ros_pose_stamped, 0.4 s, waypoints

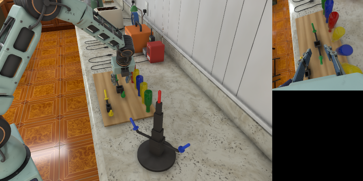R 598 182 112, 19 46 -86, 92 -39 0, 55. Base. Camera 101 -559 680, 51 64 -58, 77 -64 -2
pose: {position: {x: 0.5984, y: 0.1818, z: 0.1124}, orientation: {x: -0.805, y: -0.533, z: -0.216, w: 0.145}}
gripper: {position: 0.0550}
base: {forward: 0.0000, left: 0.0000, turn_left: 0.000}

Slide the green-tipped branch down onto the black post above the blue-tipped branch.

pose: {position: {x: 0.6161, y: 0.2220, z: 0.0399}, orientation: {x: -0.806, y: -0.532, z: -0.218, w: 0.140}}
gripper: {position: 0.0543}
